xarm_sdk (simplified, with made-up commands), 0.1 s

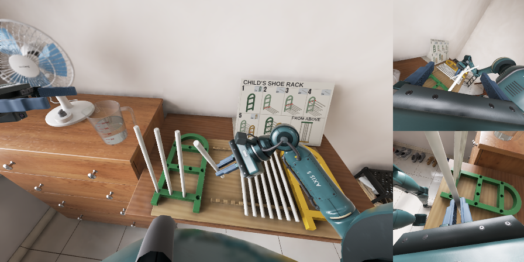R 374 -138 161, 13 70 -70, 96 8 26, 10. L 463 224 410, 6 -100 -7, -95 -8 29, 110. Base. Camera 111 -16 582, 73 -14 -67, -19 -98 0
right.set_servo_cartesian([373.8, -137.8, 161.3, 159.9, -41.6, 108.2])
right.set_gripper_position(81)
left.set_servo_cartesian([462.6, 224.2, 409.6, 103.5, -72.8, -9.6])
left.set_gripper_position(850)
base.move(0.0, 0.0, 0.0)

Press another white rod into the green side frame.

right.set_servo_cartesian([361.1, -112.8, 159.4, 163.8, -51.8, 97.7])
right.set_gripper_position(3)
left.set_servo_cartesian([462.6, 224.2, 409.5, 103.5, -72.8, -9.6])
